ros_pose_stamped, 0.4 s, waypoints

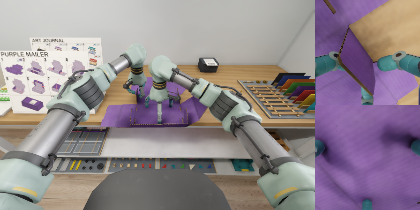R 563 -9 16, 0 0 -100, -51 86 0, 130, tips 0 -73 147, 64 37 147, -63 36 147. L 680 110 34, 11 8 -99, -1 100 8, 31, tips 0 23 133, 20 -12 133, -20 -12 133. Base. Head 0 43. Camera 107 0 474, 73 0 -68, 0 -100 0
right_pose: {position: {x: 0.5625, y: -0.0089, z: 0.0162}, orientation: {x: -0.265, y: 0.964, z: 0.001, w: 0.001}}
right_gripper: {position: 0.1298}
right_thumb: {thumb_x: 0.0000, thumb_y: -0.0725, thumb_z: 0.1469}
right_index: {index_x: 0.0635, index_y: 0.0366, index_z: 0.1466}
right_middle: {middle_x: -0.0634, middle_y: 0.0361, middle_z: 0.1468}
left_pose: {position: {x: 0.6800, y: 0.1096, z: 0.0336}, orientation: {x: -0.001, y: 0.998, z: 0.038, w: 0.054}}
left_gripper: {position: 0.0305}
left_thumb: {thumb_x: 0.0000, thumb_y: 0.0234, thumb_z: 0.1329}
left_index: {index_x: 0.0199, index_y: -0.0118, index_z: 0.1328}
left_middle: {middle_x: -0.0201, middle_y: -0.0116, middle_z: 0.1325}
base: {forward: 0.0000, left: 0.0000, turn_left: 0.000}
head: {pan: -0.001, tilt: 0.743}

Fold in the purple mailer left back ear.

right_pose: {position: {x: 0.5620, y: -0.0100, z: 0.0036}, orientation: {x: -0.262, y: 0.965, z: -0.002, w: 0.000}}
right_gripper: {position: 0.1150}
right_thumb: {thumb_x: 0.0000, thumb_y: -0.0727, thumb_z: 0.1463}
right_index: {index_x: 0.0556, index_y: 0.0345, index_z: 0.1488}
right_middle: {middle_x: -0.0614, middle_y: 0.0371, middle_z: 0.1468}
left_pose: {position: {x: 0.6807, y: 0.1106, z: 0.0328}, orientation: {x: -0.001, y: 0.998, z: 0.038, w: 0.053}}
left_gripper: {position: 0.0239}
left_thumb: {thumb_x: 0.0000, thumb_y: 0.0174, thumb_z: 0.1329}
left_index: {index_x: 0.0159, index_y: -0.0088, index_z: 0.1328}
left_middle: {middle_x: -0.0161, middle_y: -0.0097, middle_z: 0.1325}
